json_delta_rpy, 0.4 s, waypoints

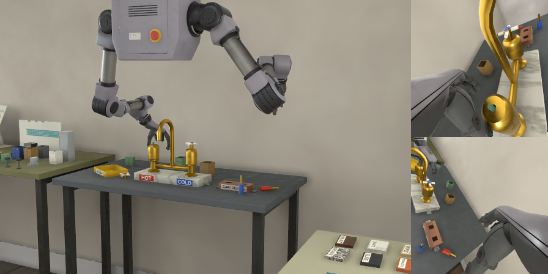R 410 -305 358, 0 0 -100, 85 53 0, 96, tips 15 -12 123, 26 105 124, 5 106 125, -16 106 122, -40 102 103. L 462 296 148, 0 0 -100, -72 70 0, 76, tips 11 -2 124, 25 -93 125, 5 -93 125, -11 -40 66, -27 -38 59. Base. Camera -1658 -1075 561, 88 46 -14, 46 -89 0

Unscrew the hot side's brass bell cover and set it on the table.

{"right": {"position": {"x": -0.1, "y": -0.8, "z": 0.3}, "rotation": {"roll": -0.1, "pitch": 0.0, "yaw": 0.0}}, "left": {"position": {"x": -39.7, "y": 1.6, "z": 4.1}, "rotation": {"roll": 0.0, "pitch": -0.2, "yaw": -2.4}, "grip": 0.83, "thumb": {"thumb_x": 4.4, "thumb_y": 2.7, "thumb_z": -0.4}, "index": {"index_x": 0.0, "index_y": -0.1, "index_z": 0.1}, "middle": {"middle_x": 0.0, "middle_y": -0.1, "middle_z": -0.1}, "ring": {"ring_x": -0.2, "ring_y": 0.5, "ring_z": -0.8}, "little": {"little_x": -0.1, "little_y": 0.0, "little_z": -0.3}}}
